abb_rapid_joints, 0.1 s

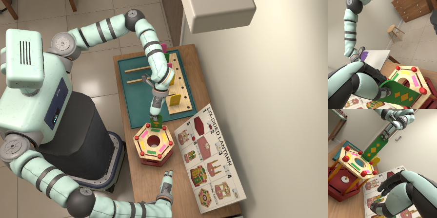R joints 103 45 -133 57 -135 -74 -89, 584 -162 200, -3 32 -95, 7 94 32, 25, tips 13 21 104, 18 58 105, 3 59 105. L joints 91 59 -72 98 137 -68 -19, 481 70 298, 4 -2 -100, -1 100 -2, 0, tips 13 -32 105, 20 -45 105, 5 -44 105. Torso joints 268. Base. Camera 602 -368 1439, -7 38 -92, 97 23 2
T_ROB_R: MoveAbsJ [102.7,45.3,-133.4,57.3,-135.0,-74.1,-89.4], vmax, fine, tool0;
T_ROB_R: g_MoveTo 25.2;
T_ROB_R: Set_thumb [12.7,20.7,104.0];
T_ROB_R: Set_index [18.0,58.1,105.0];
T_ROB_R: Set_middle [3.5,58.7,104.8];
T_ROB_L: MoveAbsJ [91.2,58.6,-71.8,97.9,136.5,-67.8,-18.7], vmax, fine, tool0;
T_ROB_L: g_MoveTo 0.0;
T_ROB_L: Set_thumb [12.6,-32.4,105.0];
T_ROB_L: Set_index [19.8,-45.5,104.8];
T_ROB_L: Set_middle [5.0,-43.6,104.7];
Set_torso [268.4];
Set_base [0.0,0.0,0.0];

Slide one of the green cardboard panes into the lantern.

T_ROB_R: g_MoveTo 25.4;
T_ROB_R: Set_thumb [13.0,20.6,103.8];
T_ROB_R: Set_index [18.0,58.2,104.9];
T_ROB_R: Set_middle [3.5,58.8,104.8];
T_ROB_L: MoveAbsJ [91.1,58.6,-71.9,98.0,136.4,-67.7,-18.7], vmax, fine, tool0;
T_ROB_L: Set_thumb [13.7,-43.0,101.8];
T_ROB_L: Set_index [19.2,-42.1,103.9];
T_ROB_L: Set_middle [4.7,-38.4,102.5];
Set_base [0.0,-0.1,0.0];
